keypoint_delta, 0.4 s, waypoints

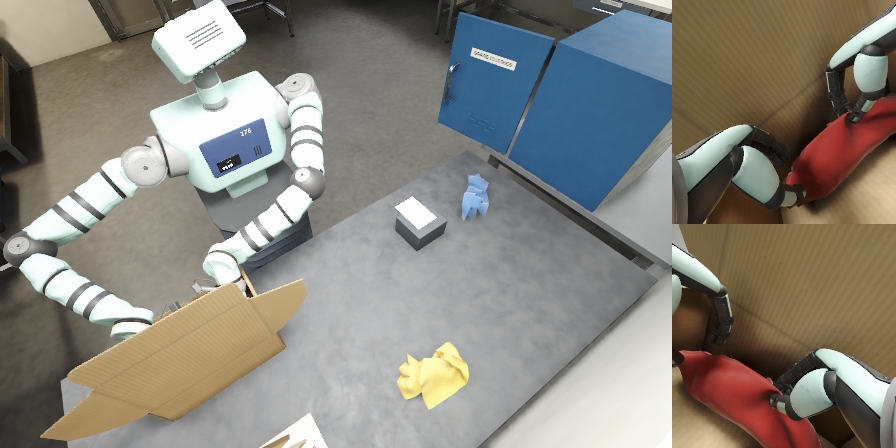R -386 852 226, 37 92 10, 59 -15 -80, 0, tips 13 33 103, 17 45 105, 3 45 104. L -304 843 302, -8 97 -21, -55 14 82, 35, tips 12 -16 104, 18 -63 105, 3 -63 105. Base. Camera 925, -6 79 61, 100 7 0

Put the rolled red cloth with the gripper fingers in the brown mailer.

R500500500t501508497i500493497m500498499 L503445508499502510495501497t500500500m500500500 B500500500
